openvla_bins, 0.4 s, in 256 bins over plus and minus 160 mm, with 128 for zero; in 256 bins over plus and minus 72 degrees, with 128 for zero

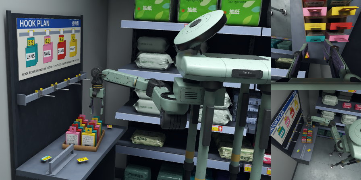R -239 132 1865, -5 97 23, -99 -7 9, 47. Base. Camera 720, 5 -97 -23

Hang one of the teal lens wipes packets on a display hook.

127 140 128 129 127 128 100 128 128 128
